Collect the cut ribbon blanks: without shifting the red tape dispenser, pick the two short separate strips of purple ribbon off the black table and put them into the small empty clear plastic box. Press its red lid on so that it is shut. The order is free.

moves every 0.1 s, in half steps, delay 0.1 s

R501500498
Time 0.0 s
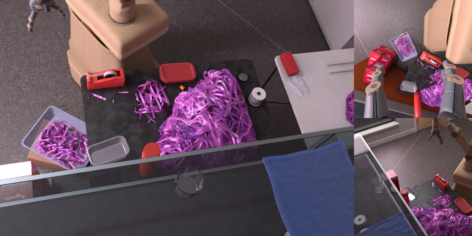C563 R418772467500600500575500567106t500437622i510562623m490562623e454738499

R507506494499494502500t500506500i500494500m500494500
R516514485499488504500t500512500i500489500m500489500
R529522472497480508500t500511500i500489500m500489500
R542532462497470509500t500509499i500490499m500490499
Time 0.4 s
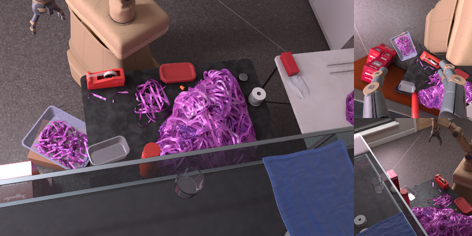C563 R421775464497600499568503573091t500447623i510552624m490552624e459735500

R547538460494466511500t500507499i500490499m500490499
R545538459493466512500t500506500i500489500m500489500
R543536458494464511500t500506500i500488500m500488500
R543536458494464511500t500506500i500488500m500488500
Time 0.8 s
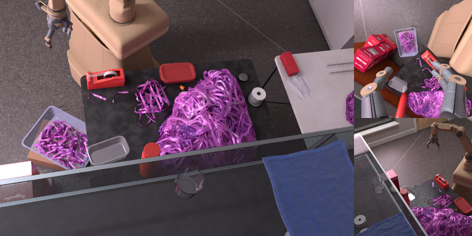C563 R431784455490599493545511588071t500455622i510540623m490540623e467731502

R543538458496466511500t500507500i500488500m500488500
R542536460496466511500t500508500i500489500m500489500
R542536460494464511500t500509500i500495500m500495500
R542536460494464511500t500509500i500495500m500495500
